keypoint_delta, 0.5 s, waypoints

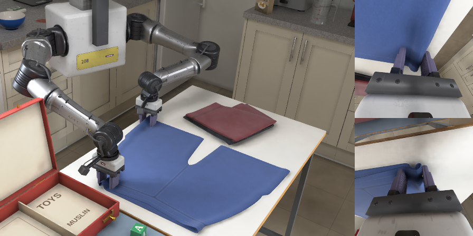R -150 954 1217, 1 100 -1, -87 1 50, 37. L -41 955 1633, 1 100 0, -90 1 44, 36. Base. Camera 969, 4 50 87, 100 -8 0

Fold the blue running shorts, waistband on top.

R499502501486500507512499493 L499503502511500493487500505 B500500500
